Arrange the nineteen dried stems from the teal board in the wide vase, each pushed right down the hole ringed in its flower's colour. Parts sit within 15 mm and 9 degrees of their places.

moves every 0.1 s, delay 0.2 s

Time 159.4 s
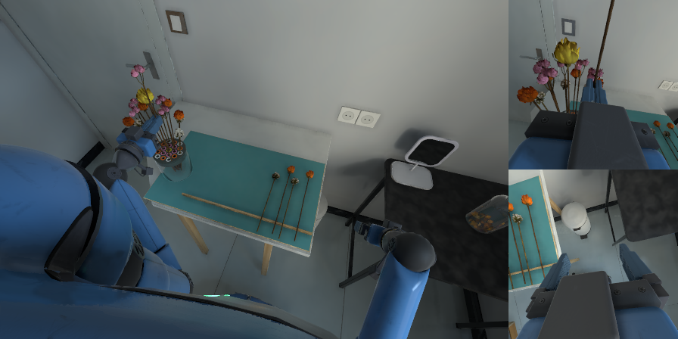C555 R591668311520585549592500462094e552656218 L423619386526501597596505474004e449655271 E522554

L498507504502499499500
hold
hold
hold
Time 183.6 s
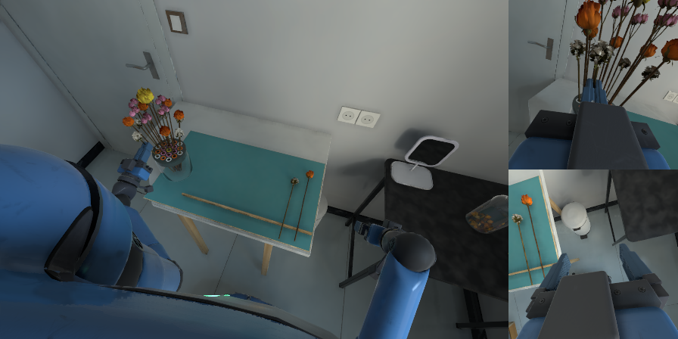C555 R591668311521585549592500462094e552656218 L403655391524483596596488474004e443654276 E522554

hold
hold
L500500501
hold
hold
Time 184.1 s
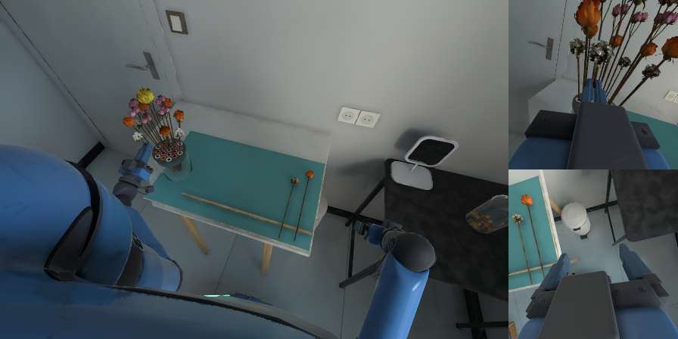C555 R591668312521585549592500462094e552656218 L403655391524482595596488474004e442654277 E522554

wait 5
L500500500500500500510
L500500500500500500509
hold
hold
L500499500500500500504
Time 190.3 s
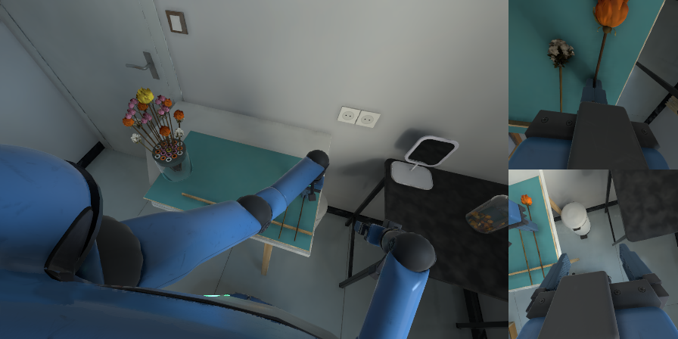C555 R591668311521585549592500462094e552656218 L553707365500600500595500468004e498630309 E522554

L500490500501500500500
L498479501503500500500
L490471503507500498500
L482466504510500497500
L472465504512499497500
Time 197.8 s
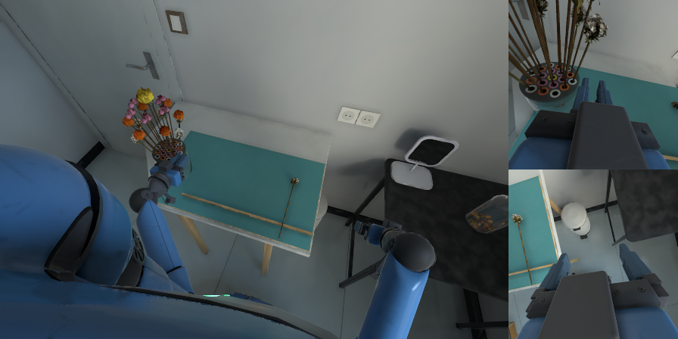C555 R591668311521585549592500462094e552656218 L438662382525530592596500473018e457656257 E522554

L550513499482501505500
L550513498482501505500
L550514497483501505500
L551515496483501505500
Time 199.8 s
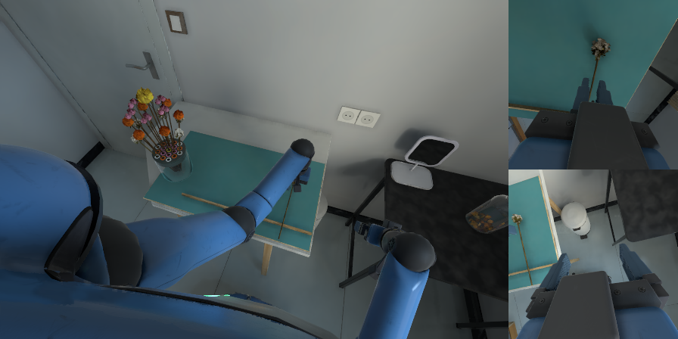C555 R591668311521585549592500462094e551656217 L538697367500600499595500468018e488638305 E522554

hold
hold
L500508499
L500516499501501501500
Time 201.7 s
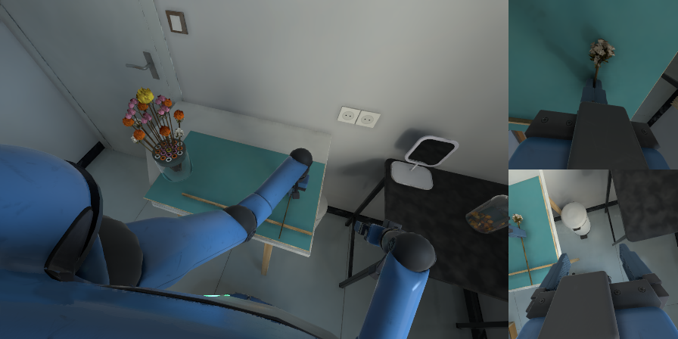C555 R591668311521585549592500462094e552656218 L539707367499600500595500468004e489638306 E522554

L490468503508500498500
L482461504513500497500
L473460505515500497500
L466461506517500496500
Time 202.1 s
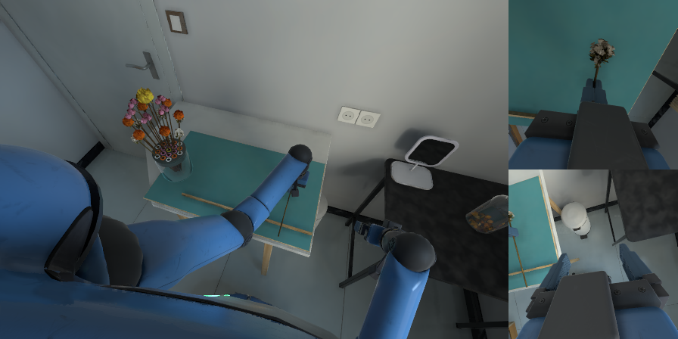C555 R591668311520585549592500462094e552656217 L537698367502600506595500467004e485641301 E522554

L462463506517500496500
L460464507517500496500
L459466507517500496500
L458467507517500497500
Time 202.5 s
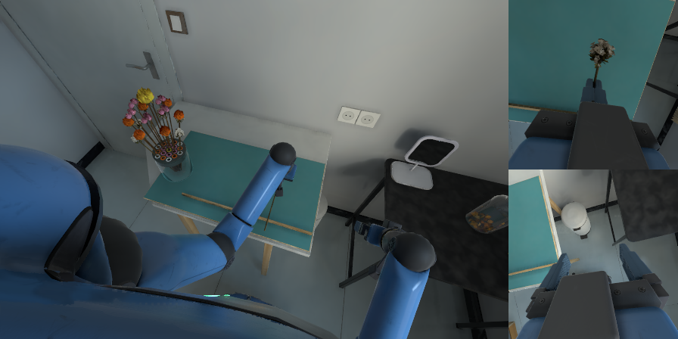C555 R591668311520585549592500462094e552656218 L523681370508595531595502468004e474650290 E522554

L457467507517500497500
L457468506517500496500
L456469505517500496500
L455468505517500496500
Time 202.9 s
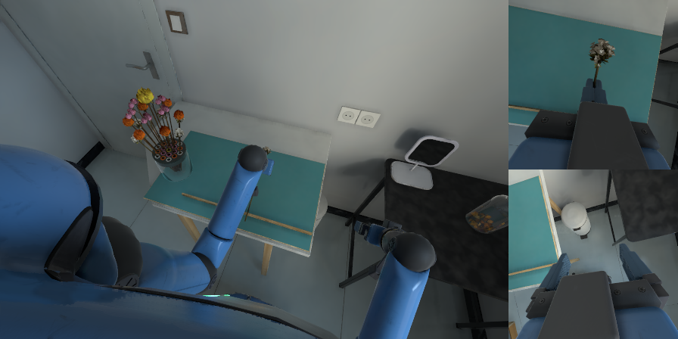C555 R591668311520585549592500462094e552656218 L504665373514583553595505468004e463654279 E522554

L456469505517500496500
L456469504517500496500
L455469504517500496500
L454470503517500496500
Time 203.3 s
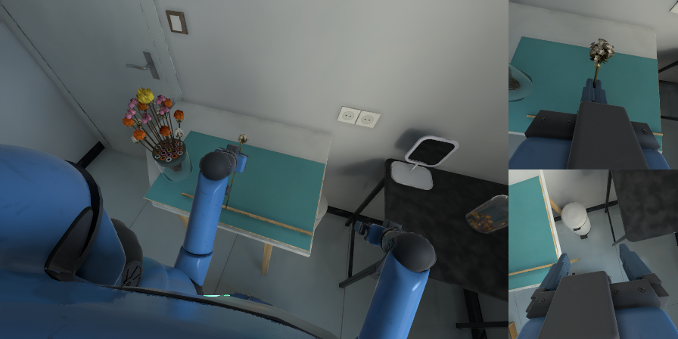C555 R591668311520585549592500462094e552656218 L485651375520566573595506469004e455656267 E522554

L454471502518499496500
L453471501518499496500
L453472500517500495500
L453473500518500495500
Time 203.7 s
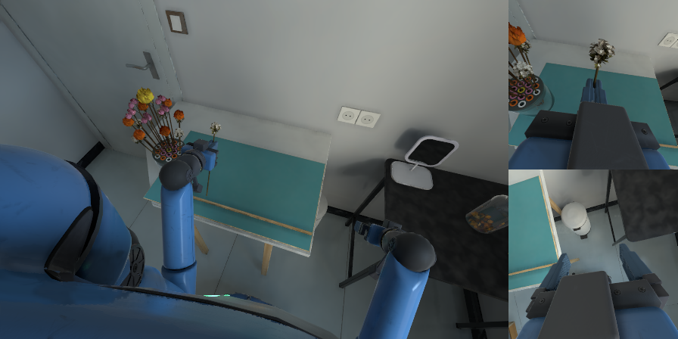C555 R591668311520585549592500462094e552656218 L464638376524543587595508470004e454656258 E522554

L453475500518500496500
L453476500518500496500
L454478500518500495500
L456482500517500495500
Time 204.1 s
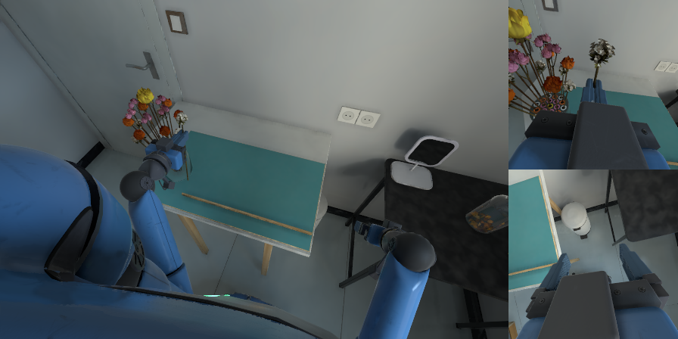C555 R591668311520585549592500462094e552656218 L443626376526517595596509472004e457656257 E522554

L463488501515500496500
L473494504513499497500
L484501505509499497500
L493506505
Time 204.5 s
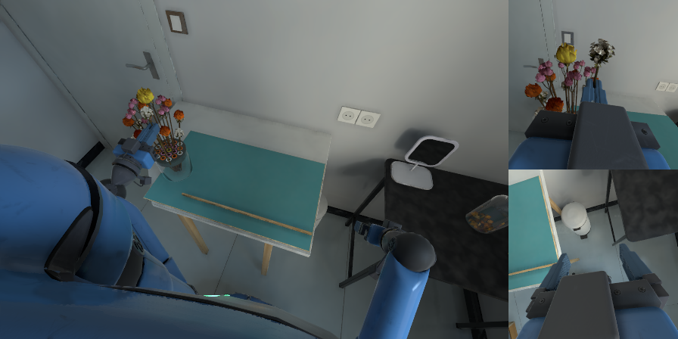C555 R591668311520585549592500462094e552656218 L424618376527490596596509474004e455656263 E522554

L499505503501500500500
hold
hold
hold
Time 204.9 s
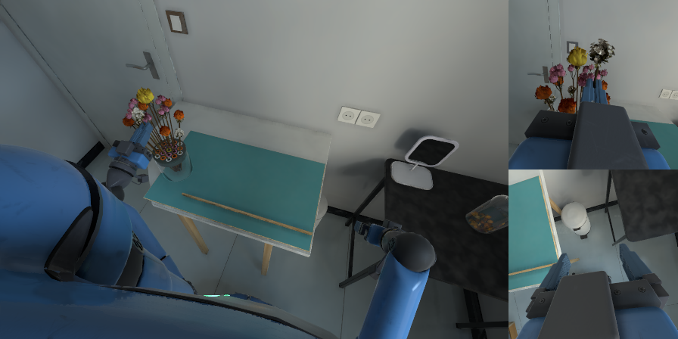C555 R591668311521585549592500462094e552656218 L420619378526482595596509475004e453656264 E522554

L500505501
L500510502
L500513503
L500514503
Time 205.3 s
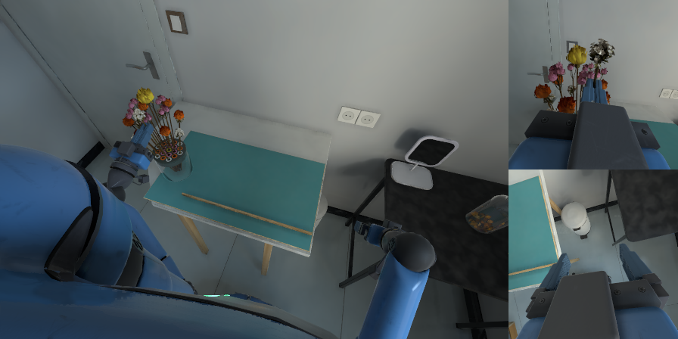C555 R591668311521585549592500462094e552656218 L420621378526482595596509475004e453656264 E522554

L499520504
L499527505
L499532506
L499536508
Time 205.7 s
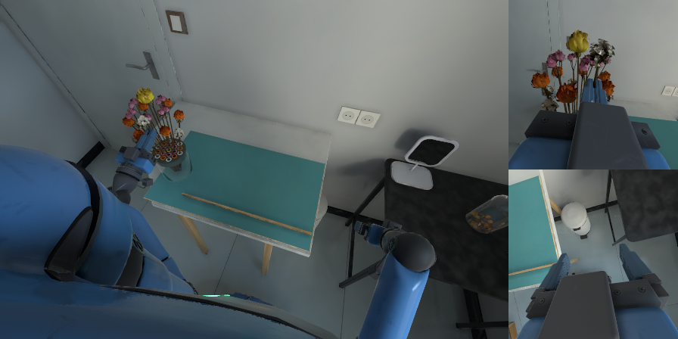C555 R591668311521585549592500462094e552656218 L419629380526482595596509475004e454656264 E522554

L498538508
L498537507
L499531506
L499524505
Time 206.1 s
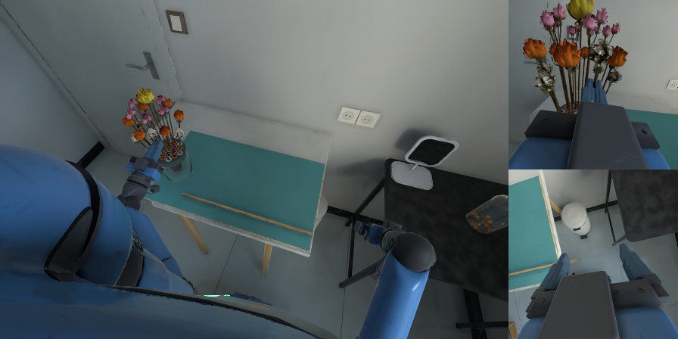C555 R591668311521585549592500462094e552656218 L419645383526481595596509475004e453656265 E522554

L499517504
L500510502
L500505501
hold
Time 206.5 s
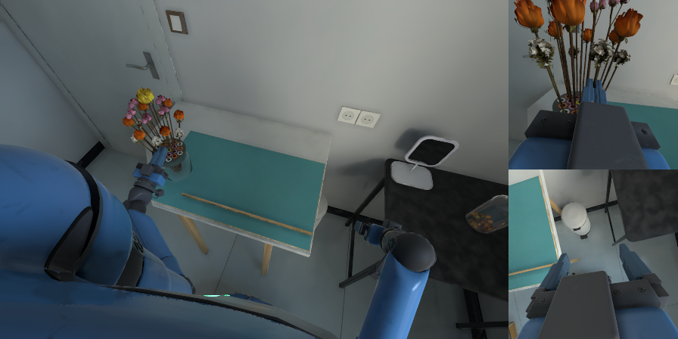C555 R591668311521585549592500462094e552656218 L418655386526481595596509475004e451656267 E522554

hold
hold
L500501501500500499510
L500502500500500499509
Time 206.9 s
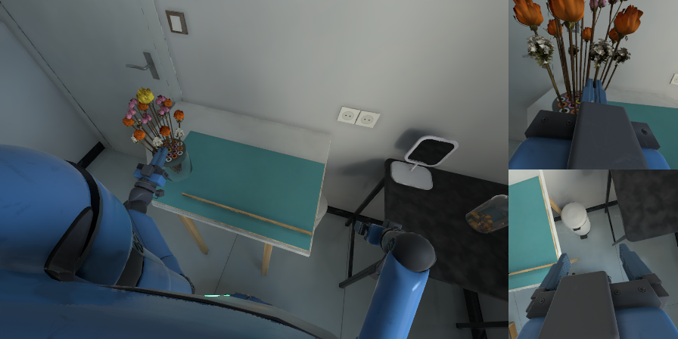C555 R591668312520585549592500462094e552656218 L418655386526481595596510475004e451656268 E522554

hold
hold
L499499499
L498500492
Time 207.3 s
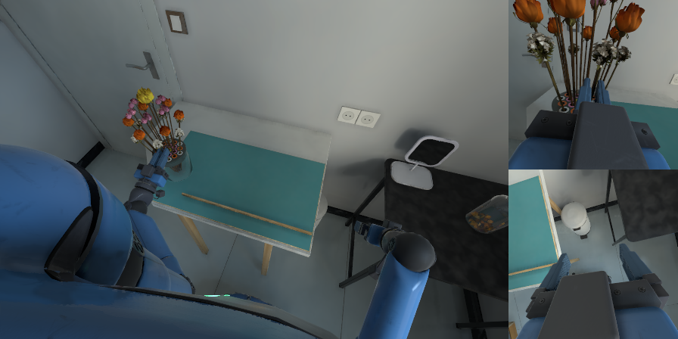C555 R591668311521585549592500462094e552656218 L418656386526481595596509475013e451656267 E522554

L495501484
L489498476
L483493472500500500540
L482492471500500500540
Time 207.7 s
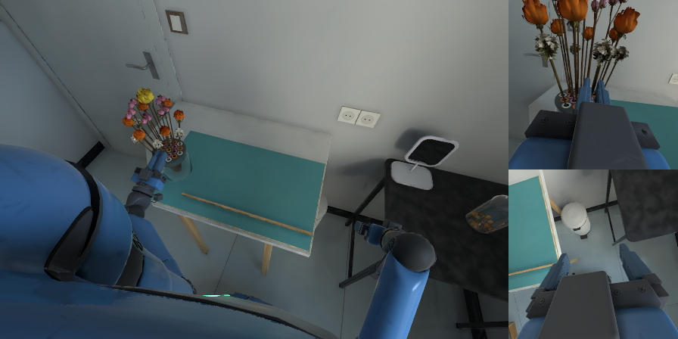C555 R591668311521585549592500462094e552656218 L417656381526481595597509475013e452656265 E522554

L483492473500500500540
L487493480500500500540
L491495487500500500540
L495497494500500500526
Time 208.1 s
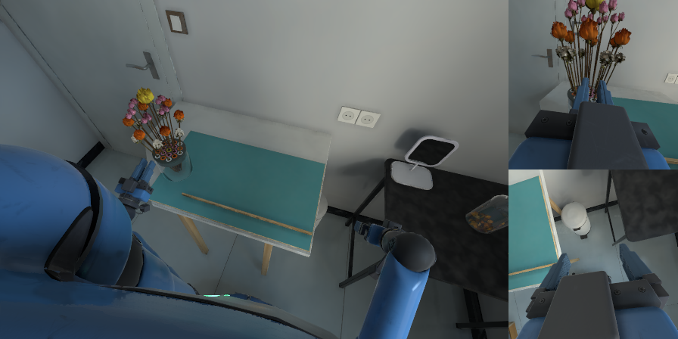C555 R591668311521585549592500462094e552656218 L409653369526482595597509475026e455656263 E522554

hold
hold
hold
hold
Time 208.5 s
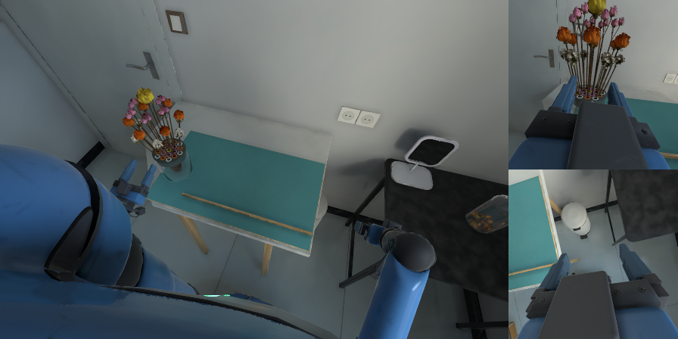C555 R591668311521585549592500462094e552656218 L407652366526482595597509475059e456656262 E522554

hold
hold
hold
hold
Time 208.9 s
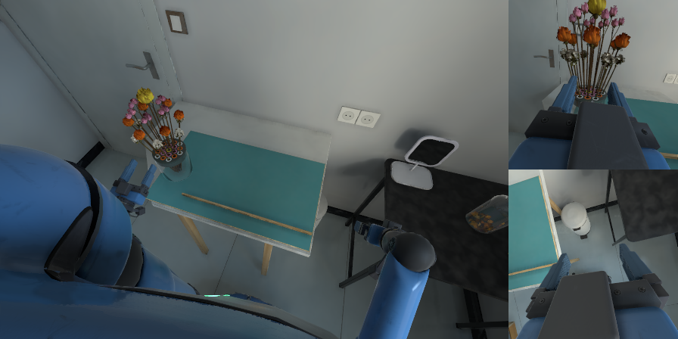C555 R591668311521585549592500462094e552656218 L407652366526482595597509475059e455656262 E522554

hold
hold
hold
hold
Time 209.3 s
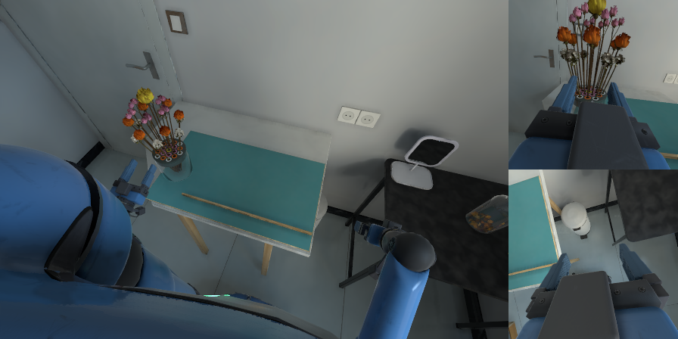C555 R591668311521585549592500462094e552656218 L407652366526482595597509475059e455656262 E522554

done
